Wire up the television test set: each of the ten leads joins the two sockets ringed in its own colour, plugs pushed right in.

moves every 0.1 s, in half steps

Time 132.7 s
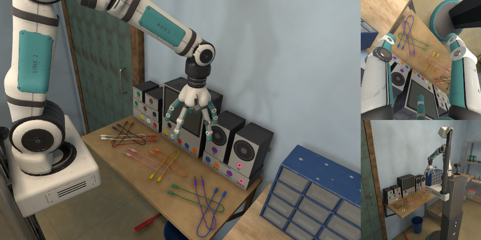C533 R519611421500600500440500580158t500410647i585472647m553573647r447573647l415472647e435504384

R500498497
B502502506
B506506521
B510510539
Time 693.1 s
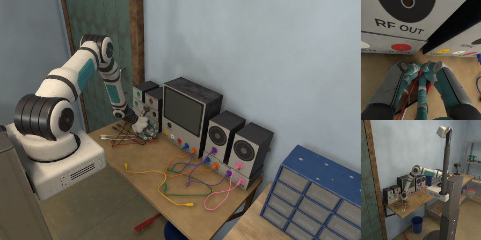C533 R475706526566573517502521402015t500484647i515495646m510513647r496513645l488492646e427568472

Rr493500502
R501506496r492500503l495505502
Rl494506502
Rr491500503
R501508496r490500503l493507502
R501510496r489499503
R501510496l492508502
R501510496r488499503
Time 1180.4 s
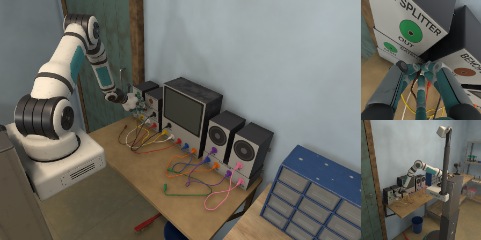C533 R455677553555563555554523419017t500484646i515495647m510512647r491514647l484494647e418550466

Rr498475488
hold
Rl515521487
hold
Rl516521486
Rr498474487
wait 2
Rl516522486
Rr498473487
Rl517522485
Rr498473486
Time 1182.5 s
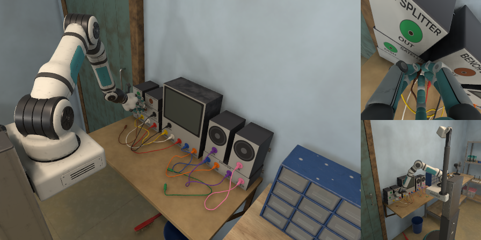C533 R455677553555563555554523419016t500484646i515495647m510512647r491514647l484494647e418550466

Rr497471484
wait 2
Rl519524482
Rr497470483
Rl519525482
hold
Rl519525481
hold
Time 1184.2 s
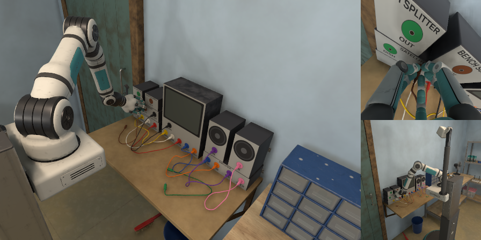C533 R455676553559554560557526422017t500484646i515495647m510512647r491514647l484494647e417552467

R507496504r498468481l520527479
R508496506
R510496504r498467481
R510494504l521527479
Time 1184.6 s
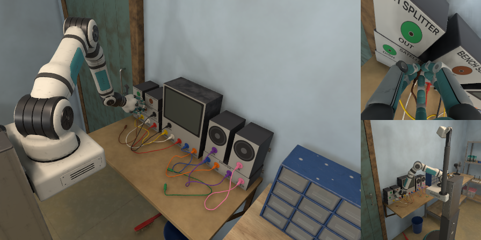C533 R455676553559553561557526422017t500484646i515495647m510512647r490515647l484494647e417553467

hold
R507496504503502497500r499466480
Rl521528478
hold
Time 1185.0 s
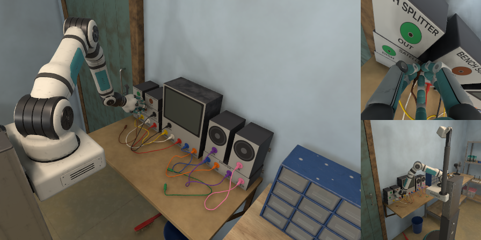C533 R455676554560553560556526422017t500484646i515495647m510512647r490514647l485494647e417553468

R507496502501500499500
Rr499465479
Rl521529478
Rl521529477
hold
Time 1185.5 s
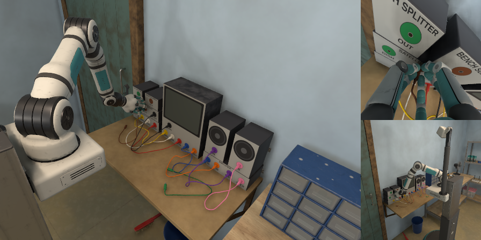C533 R455676554560553560557526422017t500484646i515495647m510512647r490514647l485494647e417553467

Rr499464479
hold
Rr500464478l521530477
hold
Rl521530476
Rr500463477
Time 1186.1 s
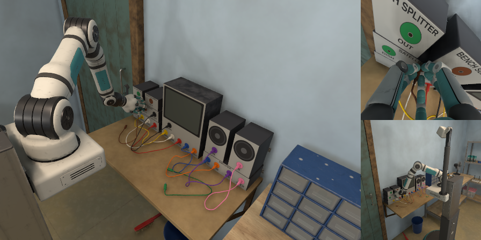C533 R455676554560553560557526422017t500484646i515495647m510512647r490514647l485494647e417553467

Rl522530476
Rl522531476
hold
hold
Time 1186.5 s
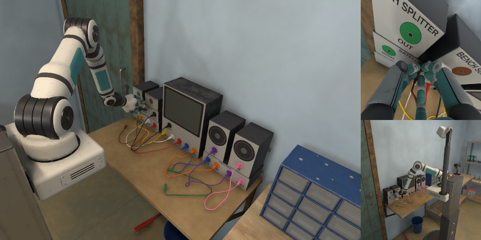C533 R455676554560553560557526422017t500484646i515495647m510512647r490514647l485493647e417553467

Rr500462476
Rl521532475
hold
R506496503503500497500t500502500i498501500m498498500r500482492l511517492
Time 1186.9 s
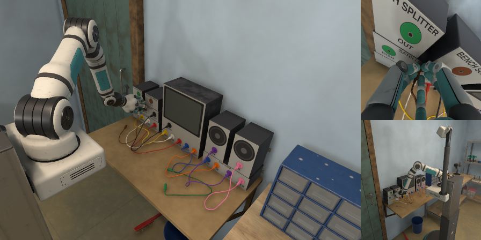C533 R455676554560553560557526422017t500484646i515495647m510512647r490514647l486493646e417553467

R503498500504498496500t500504500i495502500m497496500r500494498l507508498
R500500497507498493500t500497500i503499500m502503500r499498498l498505499
R501500496509498492500t500492500i508498500m505507500r496500498l493503498
R501500496510498490500t500489500i512496500m507510500r494504498l488502498
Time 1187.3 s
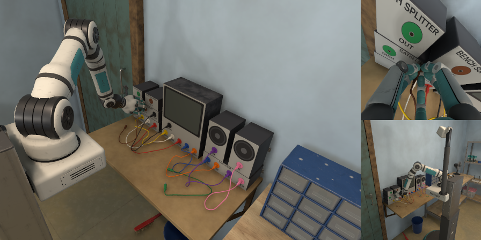C533 R455676554561548563559527424019t500483646i515495646m510513647r489515646l484494646e417555468

R500496494509498492500t500489500i512496500m507510500r492507498l485500498
R499494496506500494500i511496501r492508499l486499499
Ri509497501r495506501l488499500
R500494497i508497501r500503502l496498501
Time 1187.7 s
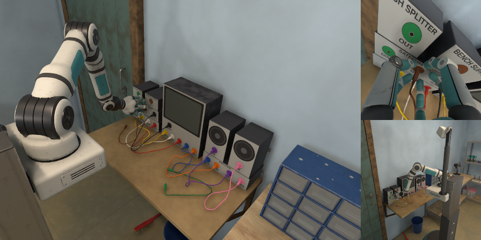C533 R455676553562543566560527425041t500472646i524492645m516522647r481522645l469494644e416556469

R499492496i507498502l502498502
R499494496i507498502l505498502
R499500496
R497504494
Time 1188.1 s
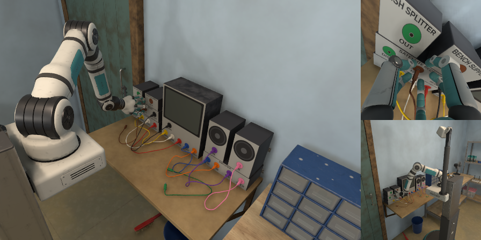C533 R455675553562542566560527425042t500472646i529490646m517523647r482523646l471491647e415556469

R499512496r501500500
R500518497i502500501
R500520497i500500501
R500516497t500502500i499500500m498498500r501498500l503501500
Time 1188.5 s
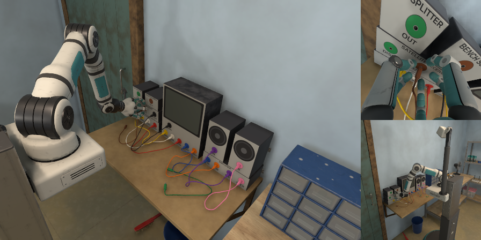C533 R454679553562542566560527425041t500472646i531490647m517523647r483523646l472491647e415559470

R501510499i495502500r501498500
R501504499t500504500i494502500m497496500r502496500l505501500
Rt500504500r503496500l504501500
R503498497i494502500r502497500
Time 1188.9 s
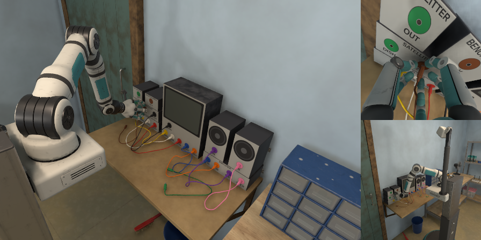C533 R455681553562542566560527425034t500475646i526492647m514520647r485520647l477492647e415561471

Rt500505498i492502497m495494497r504494497l508503497
Rt500499500i498500499m500499500r500499500l501500500
Rt500502500i498501500m499498500r501498500l503501500
Rt500502501i498501501m499498501r501498501l503501501
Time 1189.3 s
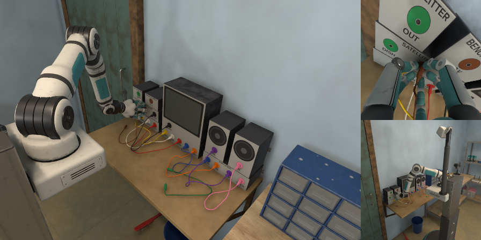C533 R455681553562542566560527425027t500478646i521493646m512517646r487517646l481494646e416561471

Ri497501501r502497501
Rt500504500i495501500m497496500r503497500l505502500
Rt500504500i495502500m497496500r503496500l505502500
Rt500504500i495502500m497496500r503496500l505502500
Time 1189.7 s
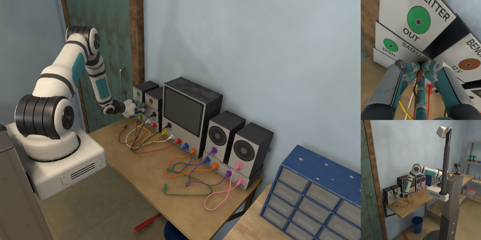C533 R455681553562542566560527425017t500483646i516495647m509513647r490514647l485495647e416561471

Rt500504500i495502500m497496500r503496500l500500499
Rt500504500i495502500m497496500r503496500l499500499
Rt500504500i499500499m497496499r503495499
Rt500501500m497495500r500499499
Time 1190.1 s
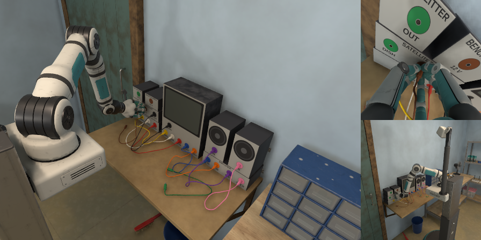C533 R455681553562542566560527425011t500486647i513495647m507510647r492511648l484495647e416560471

Rt500509495i485505492m492489492r509488492l514505493
Rt500518489i473509483m485480482r516479482l526508484
Rt500519488i473509482m484479480r517477481l526509482
Rt500520487i472509479m483477479r518476479l527509480
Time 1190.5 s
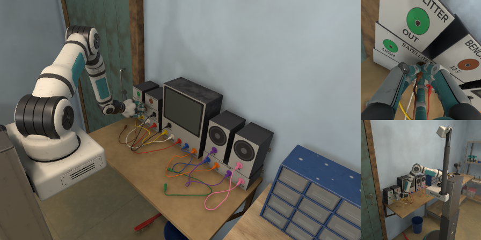C533 R455680553562542566560527425007t500488646i511497646m506508646r493509646l487495646e416560471

Rt500522485i469510475m482475475r519474475l530510477
Rt500524482i466511471m480473471r521472471l533511473
Rm480472471
R500500497
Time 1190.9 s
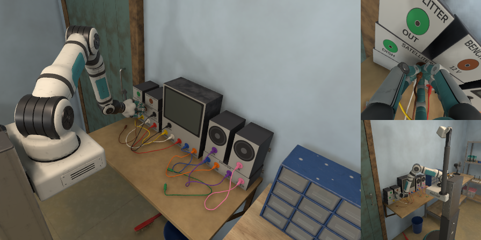C533 R455680553563542566560528425006t500488646i511497646m506508646r494509646l487496646e416560471

R504500501
R508500506
R513500510
R515500513
